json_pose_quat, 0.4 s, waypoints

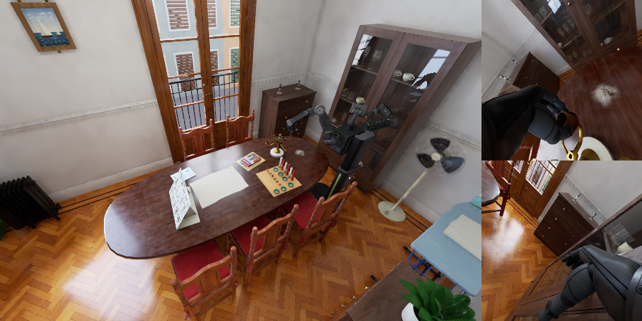R 215 -645 342, 0 0 -100, 100 0 0, 81, tips 13 -10 103, 18 89 104, 3 90 105, -11 90 102, -24 88 86. L 445 341 296, 2 4 -100, -43 90 3, 18, tips 13 -22 104, 19 -53 105, 5 -53 105, -9 -36 47, -18 -35 43. Base. Camera -795 1778 1497, 63 -41 -66, -52 -85 3
{"right": {"position": [0.215, -0.645, 0.342], "rotation": [0.001, -0.707, -0.707, 0.000], "gripper": 0.081, "thumb": [0.013, -0.010, 0.103], "index": [0.018, 0.089, 0.104], "middle": [0.003, 0.090, 0.105], "ring": [-0.011, 0.090, 0.102], "little": [-0.024, 0.088, 0.086]}, "left": {"position": [0.445, 0.341, 0.296], "rotation": [0.014, -0.220, 0.975, 0.016], "gripper": 0.018, "thumb": [0.013, -0.022, 0.104], "index": [0.019, -0.053, 0.105], "middle": [0.005, -0.053, 0.105], "ring": [-0.009, -0.036, 0.047], "little": [-0.018, -0.035, 0.043]}, "base": [0.000, 0.000, 0.000]}

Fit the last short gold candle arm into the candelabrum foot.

{"right": {"position": [0.215, -0.644, 0.343]}, "left": {"position": [0.466, 0.312, 0.256], "rotation": [0.012, -0.114, 0.993, 0.006], "gripper": 0.004, "thumb": [0.015, -0.040, 0.099], "index": [0.018, -0.043, 0.102], "middle": [0.005, -0.046, 0.102], "ring": [-0.008, -0.035, 0.047], "little": [-0.018, -0.035, 0.042]}, "base": [0.000, 0.000, -0.001]}
